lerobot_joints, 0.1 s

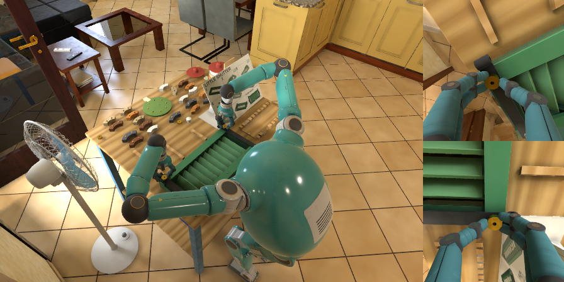R joints 144 79 -104 123 109 -76 64, 433 -187 82, 0 0 -100, 100 8 0, 16, tips 0 -17 145, 12 16 146, -12 16 146. L joints 125 91 -83 123 -74 87 -61, 434 261 82, -1 1 -100, -51 -86 0, 17, tips 0 17 145, 12 -16 146, -12 -17 146. Torso joints 338. Base. Camera -205 659 1122, 44 -51 -74, -76 -66 0
{"right_j1.pos": 143.8, "right_j2.pos": 78.9, "right_j3.pos": -103.6, "right_j4.pos": 123.4, "right_j5.pos": 109.5, "right_j6.pos": -76.4, "right_j7.pos": 63.7, "right_grip.pos": 13, "right_thumb_x.pos": 0.0, "right_thumb_y.pos": -17.1, "right_thumb_z.pos": 144.7, "right_index_x.pos": 11.5, "right_index_y.pos": 15.8, "right_index_z.pos": 146.0, "right_middle_x.pos": -11.5, "right_middle_y.pos": 16.3, "right_middle_z.pos": 145.8, "left_j1.pos": 124.6, "left_j2.pos": 90.9, "left_j3.pos": -83.3, "left_j4.pos": 123.1, "left_j5.pos": -74.2, "left_j6.pos": 86.9, "left_j7.pos": -61.4, "left_grip.pos": 13, "left_thumb_x.pos": 0.0, "left_thumb_y.pos": 17.4, "left_thumb_z.pos": 144.9, "left_index_x.pos": 11.5, "left_index_y.pos": -16.2, "left_index_z.pos": 146.0, "left_middle_x.pos": -11.5, "left_middle_y.pos": -17.1, "left_middle_z.pos": 146.5, "t1.pos": 338.2, "forward.pos": 0.0, "left.pos": 0.0, "turn_left.pos": 0.0}

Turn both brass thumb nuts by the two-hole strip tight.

{"right_j1.pos": 145.0, "right_j2.pos": 78.5, "right_j3.pos": -105.3, "right_j4.pos": 123.4, "right_j5.pos": 109.5, "right_j6.pos": -75.5, "right_j7.pos": 90.7, "right_grip.pos": 1, "right_thumb_x.pos": 0.0, "right_thumb_y.pos": -6.3, "right_thumb_z.pos": 140.6, "right_index_x.pos": 11.5, "right_index_y.pos": 10.2, "right_index_z.pos": 144.0, "right_middle_x.pos": -11.5, "right_middle_y.pos": 8.4, "right_middle_z.pos": 143.0, "left_j1.pos": 122.4, "left_j2.pos": 90.9, "left_j3.pos": -80.9, "left_j4.pos": 123.3, "left_j5.pos": -74.7, "left_j6.pos": 87.4, "left_j7.pos": -88.4, "left_grip.pos": 1, "left_thumb_x.pos": 0.0, "left_thumb_y.pos": 9.5, "left_thumb_z.pos": 141.9, "left_index_x.pos": 11.5, "left_index_y.pos": -10.8, "left_index_z.pos": 144.0, "left_middle_x.pos": -11.5, "left_middle_y.pos": -10.3, "left_middle_z.pos": 144.3, "t1.pos": 338.4, "forward.pos": -0.1, "left.pos": -0.1, "turn_left.pos": 0.0}
